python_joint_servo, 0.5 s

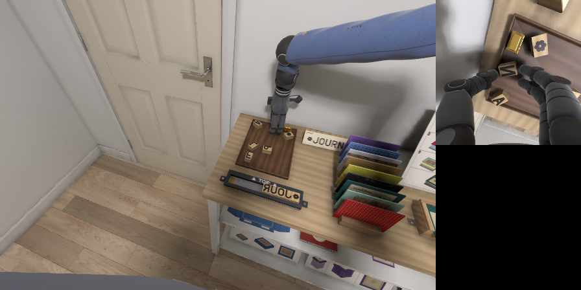R joints 104 3 -123 77 -59 15 -35, 879 104 37, 10 1 -100, -92 -37 -10, 41, tips 0 -32 176, 15 31 178, -15 31 178. Torso joints 669. Base. Camera 130 32 664, 61 29 -73, 43 -90 0
arm.servo_j([1.815, 0.046, -2.141, 1.351, -1.034, 0.256, -0.613])
arm.gripper.move(0.041)
arm.move_thumb(0.000, -0.032, 0.176)
arm.move_index(0.015, 0.031, 0.178)
arm.move_middle(-0.015, 0.031, 0.178)
torso.move(0.669)
base.move(0.000, 0.000, 0.000)

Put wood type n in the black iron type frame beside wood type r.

arm.servo_j([1.812, 0.061, -2.140, 1.367, -1.052, 0.283, -0.618])
arm.move_middle(-0.015, 0.031, 0.179)
